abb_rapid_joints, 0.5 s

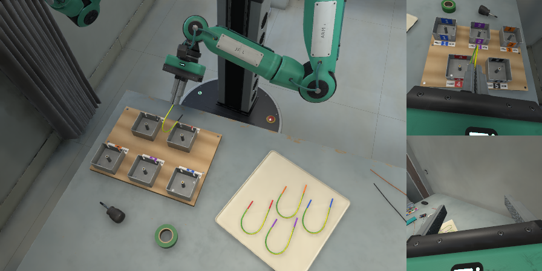R joints 30 25 1 126 -111 67 -9, 584 -183 536, 66 75 -7, 75 -66 -2, 110. L joints 20 18 -75 123 -25 -98 -109, 418 7 148, 76 1 -65, 1 -100 0, 2. Torso joints 781. Camera 873 369 915, -43 -26 -86, -45 89 -5
T_ROB_R: MoveAbsJ [29.9,24.6,1.2,126.2,-111.5,67.1,-9.4], vmax, fine, tool0;
T_ROB_R: g_MoveTo 110.0;
T_ROB_L: MoveAbsJ [19.8,18.4,-74.9,123.4,-24.7,-97.6,-108.6], vmax, fine, tool0;
T_ROB_L: g_MoveTo 2.0;
Set_torso [781.0];

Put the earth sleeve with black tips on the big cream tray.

T_ROB_L: MoveAbsJ [18.1,37.7,-69.1,132.6,-17.9,-89.0,-106.2], vmax, fine, tool0;
T_ROB_L: g_MoveTo 0.1;
